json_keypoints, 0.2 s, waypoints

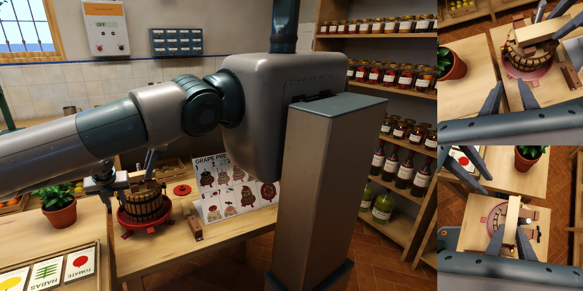R 499 246 1030, 17 33 -93, 98 -16 12, 29. L 432 390 980, 43 -14 -89, -31 -95 0, 40. Base. Camera -385 484 1528, 76 -51 -40, -56 -83 -1
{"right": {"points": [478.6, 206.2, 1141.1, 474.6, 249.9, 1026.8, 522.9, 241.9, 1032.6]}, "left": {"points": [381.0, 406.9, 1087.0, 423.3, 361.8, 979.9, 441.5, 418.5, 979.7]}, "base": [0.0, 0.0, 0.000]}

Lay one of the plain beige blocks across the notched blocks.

{"right": {"points": [479.2, 205.7, 1133.9, 480.2, 248.7, 1020.1, 518.6, 242.4, 1024.8]}, "left": {"points": [381.1, 406.6, 1087.1, 423.3, 361.6, 979.9, 441.5, 418.2, 979.8]}, "base": [0.1, 0.0, 0.000]}
